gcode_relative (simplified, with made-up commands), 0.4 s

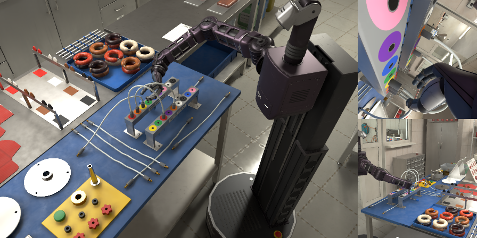R 530 -265 157, 88 42 -24, -43 90 1, 28, tips 13 19 104, 20 60 105, 5 60 105, -8 34 55, -18 33 50. Base. Camera 640 741 1077, -17 -66 -73, -97 25 0

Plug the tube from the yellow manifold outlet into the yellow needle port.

G91 G1 X-29.3 Y-49.4 Z61.0 A2.6 B-0.8 C-16.8 S28.1
